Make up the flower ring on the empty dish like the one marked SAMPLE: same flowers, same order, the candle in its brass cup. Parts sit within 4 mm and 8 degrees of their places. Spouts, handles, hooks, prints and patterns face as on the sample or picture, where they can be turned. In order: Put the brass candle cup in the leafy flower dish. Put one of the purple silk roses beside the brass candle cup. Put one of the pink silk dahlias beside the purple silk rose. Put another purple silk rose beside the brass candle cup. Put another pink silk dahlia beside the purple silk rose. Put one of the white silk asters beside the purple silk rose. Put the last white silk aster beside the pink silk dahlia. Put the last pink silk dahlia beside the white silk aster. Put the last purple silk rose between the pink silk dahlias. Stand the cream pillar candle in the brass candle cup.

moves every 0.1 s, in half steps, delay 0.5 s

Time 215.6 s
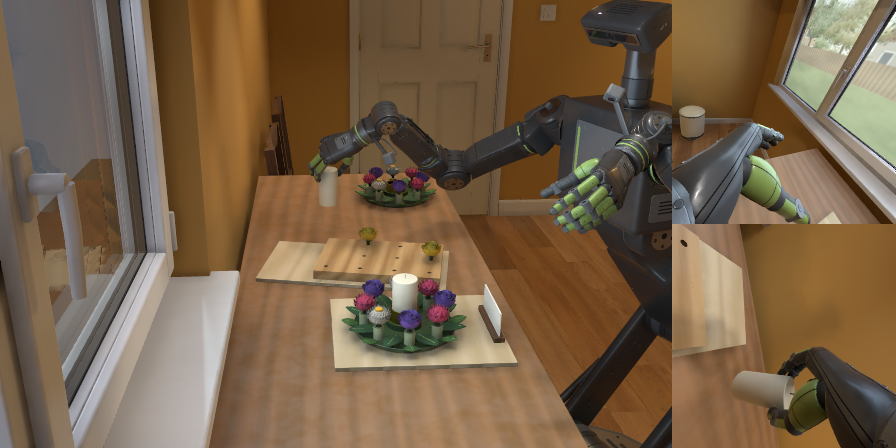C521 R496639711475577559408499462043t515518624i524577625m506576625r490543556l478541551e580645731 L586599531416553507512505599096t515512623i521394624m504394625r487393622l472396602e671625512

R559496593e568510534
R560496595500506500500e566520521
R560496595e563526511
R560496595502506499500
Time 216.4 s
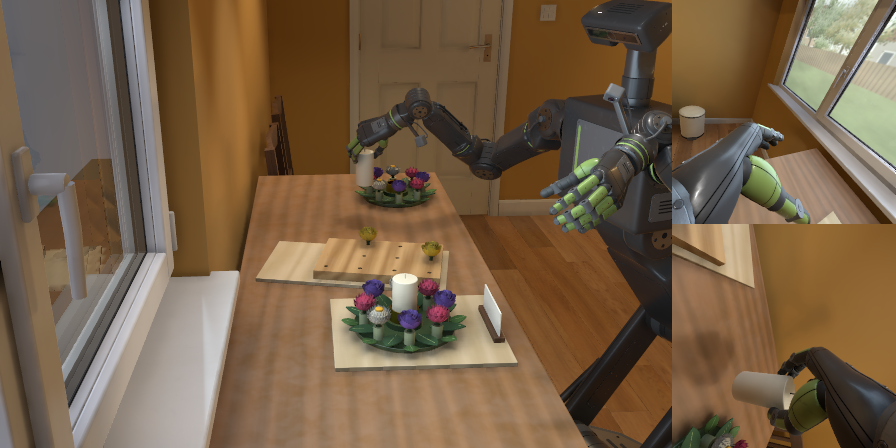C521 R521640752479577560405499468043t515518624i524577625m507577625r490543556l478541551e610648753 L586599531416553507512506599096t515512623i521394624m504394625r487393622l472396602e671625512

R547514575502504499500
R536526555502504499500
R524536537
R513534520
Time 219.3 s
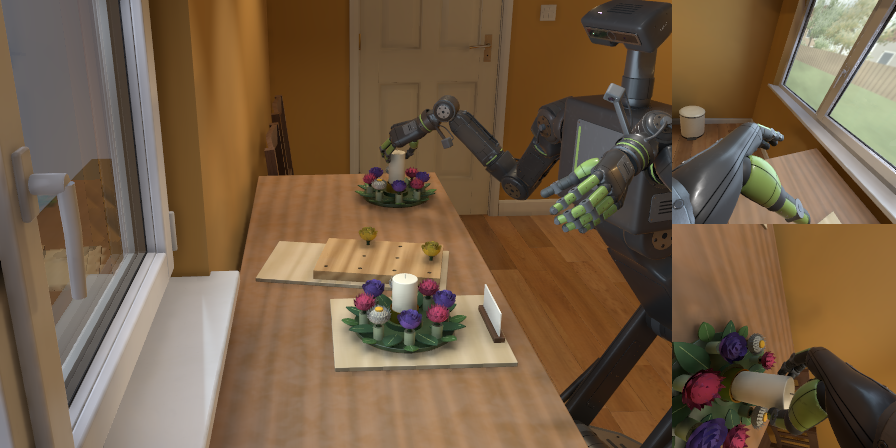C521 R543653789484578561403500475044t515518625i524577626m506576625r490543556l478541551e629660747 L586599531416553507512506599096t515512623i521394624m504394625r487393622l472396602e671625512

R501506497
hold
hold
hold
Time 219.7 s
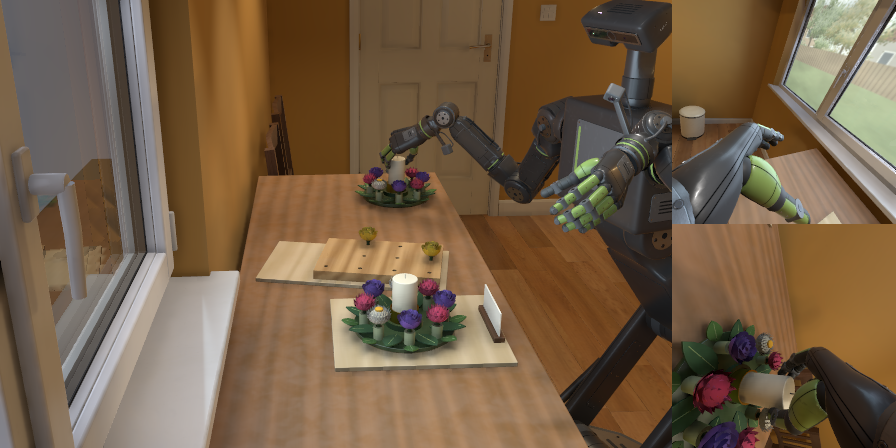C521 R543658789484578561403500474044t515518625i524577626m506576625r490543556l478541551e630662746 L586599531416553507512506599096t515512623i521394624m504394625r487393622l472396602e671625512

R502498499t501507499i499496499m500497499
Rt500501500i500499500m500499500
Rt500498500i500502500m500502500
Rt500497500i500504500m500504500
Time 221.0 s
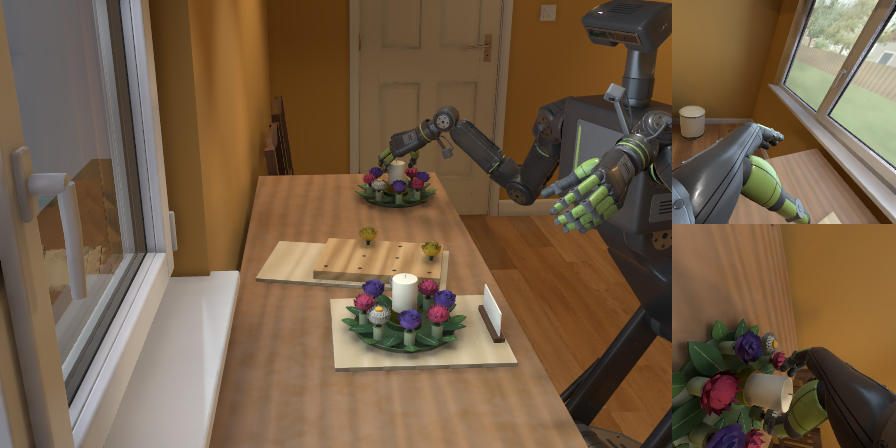C521 R544659789484578561403500474070t515504625i524589626m506590625r490541561l478540554e631663745 L586599531416553507512506599096t515512623i521394624m504394625r487393622l472396602e671625512

R500458500l501500501
R502450499
R507448493
R513448484
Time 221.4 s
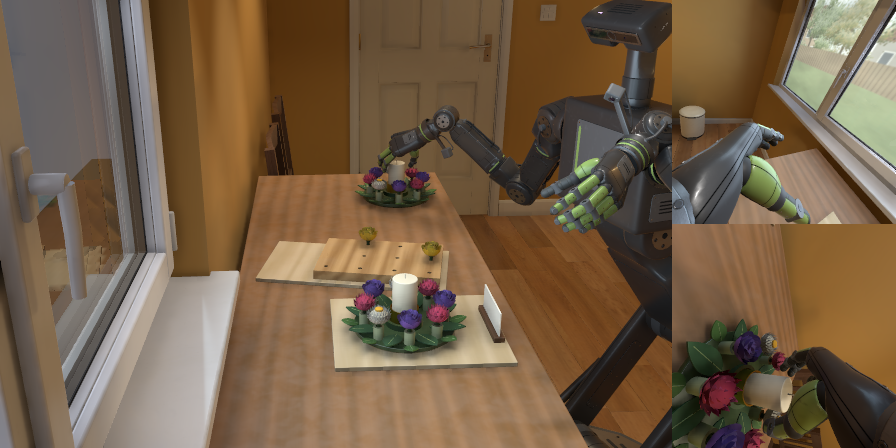C521 R543658789484577561403500474071t515504625i524590626m506590625r490540566l478540558e630662746 L586599531416553507512506599096t515512623i521394624m504394625r487393622l472396602e671625512

R525448472l500499501
R537452461
R542462455
R542470455
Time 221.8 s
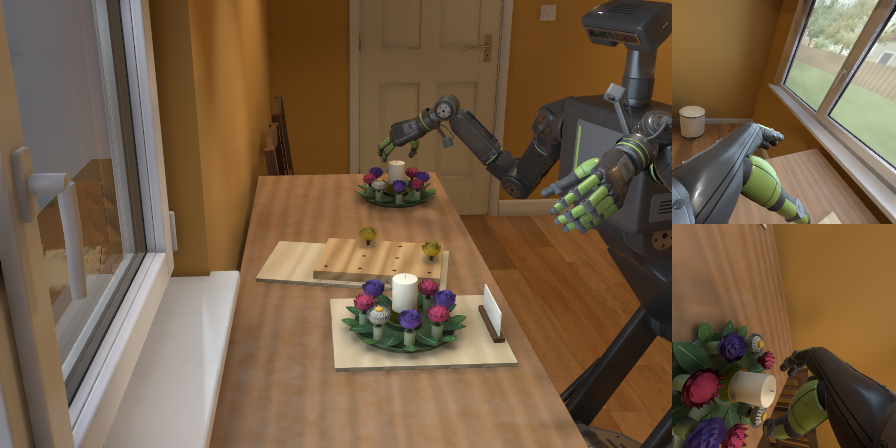C521 R544649788484578561403500474071t515504625i524590626m506590625r490540566l479540559e628658749 L586599531416553507512506599096t515512623i521394624m504394625r487393622l472396602e671625512

R537476461499500498500
R530482469
R522486476
R515490483
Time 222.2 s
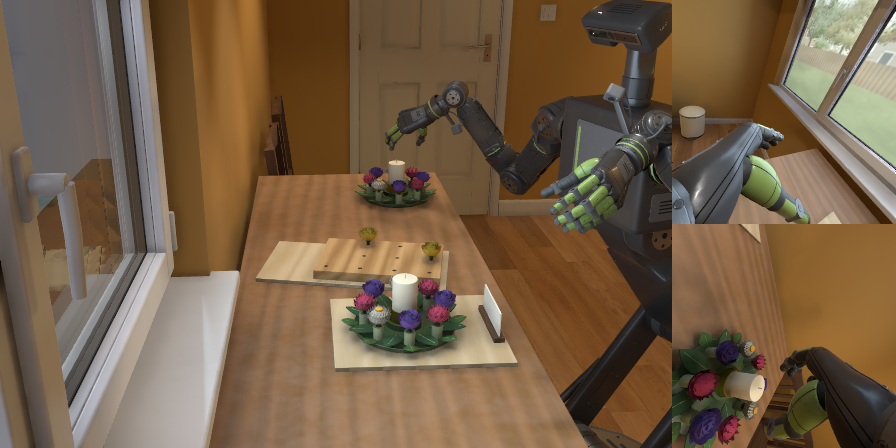C521 R551639781483577561403499474071t515504625i524590626m506590625r490540566l479539560e628657751 L586599531416553507512506599096t515512623i521394624m504394625r487393622l472396602e671625512

hold
hold
hold
hold
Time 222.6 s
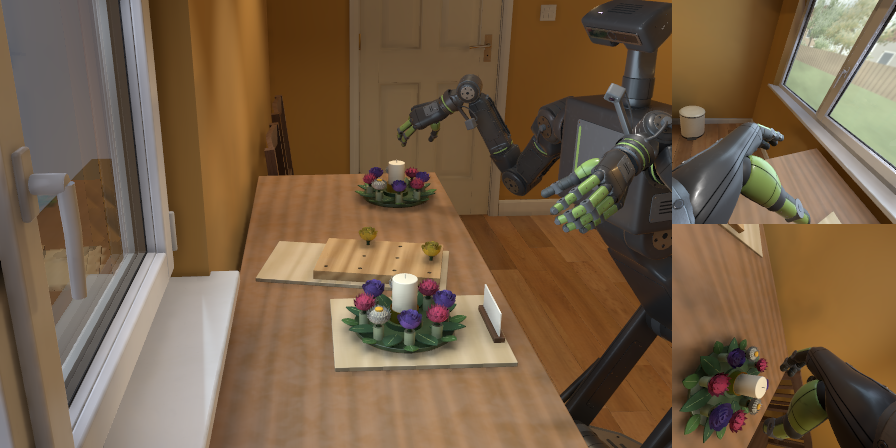C521 R558635774484578561403500474071t515504625i524590626m506590625r490540566l479539560e629657750 L586599531416553507512506599096t515512623i521394624m504394625r487393622l472396602e671625512

hold
hold
hold
hold
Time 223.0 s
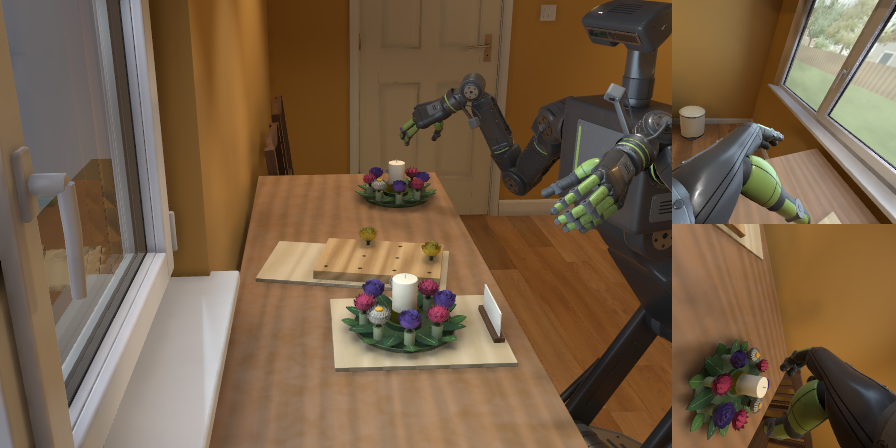C521 R558634773484578561403500474071t515504625i524590626m506590625r490540566l479539560e629657751 L586599531416553507512506599096t515512623i521394624m504394625r487393622l472396602e671625512

hold
hold
hold
hold
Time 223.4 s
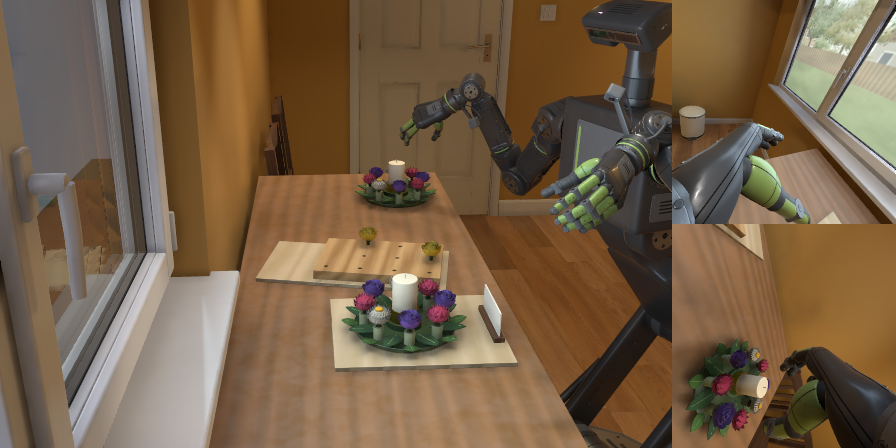C521 R558634773484578561403500474071t515504625i524590626m506590625r490540566l479539560e629657751 L586599531416553507512506599096t515512623i521394624m504394625r487393622l472396602e671625512

hold
hold
hold
hold
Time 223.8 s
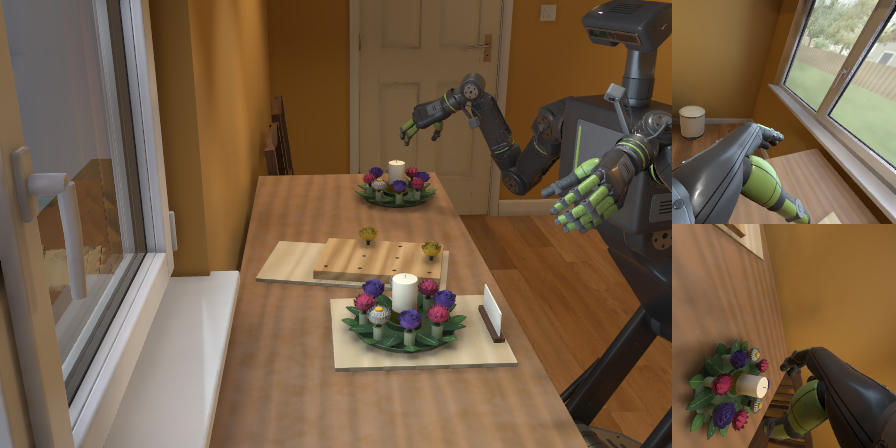C521 R558634773484578561403500474071t515504625i524590626m506590625r490540566l479539560e629657751 L586599531416553507512506599096t515512623i521394624m504394625r487393622l472396602e671625512

done
